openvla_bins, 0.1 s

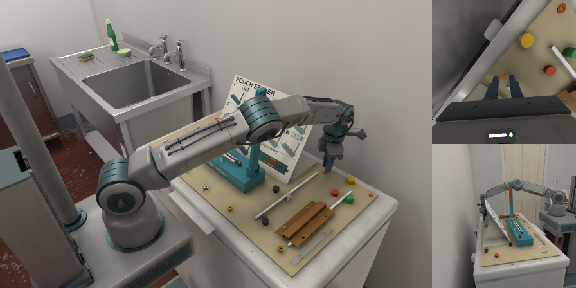R 401 81 1086, 4 81 59, -7 59 -81, 23. Base. Camera 764, -6 -81 -58

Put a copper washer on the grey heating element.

128 132 130 128 129 129 54 128 128 128
